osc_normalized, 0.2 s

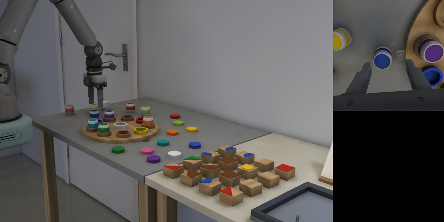R 457 18 80, 0 0 -100, 0 -100 0, 58. Camera -479 -1511 522, 63 73 -26, 75 -66 0

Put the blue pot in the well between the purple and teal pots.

[-0.008, 0.059, -0.036, 0.000, 0.000, 0.000, -0.05]
